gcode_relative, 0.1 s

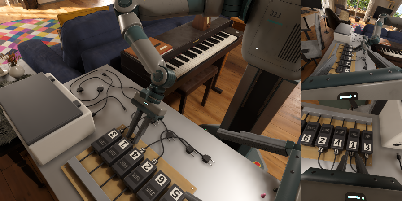R 634 -234 35, 58 0 -81, 0 -100 0, 28. L 695 66 309, -2 -88 -48, -93 -16 34, 128. Camera 913 103 647, -54 -49 -69, -70 71 4

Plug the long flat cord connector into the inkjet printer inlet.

T1 G91 G1 X0.0 Y0.1 Z0.0
T2 G91 G1 X0.0 Y0.1 Z0.0
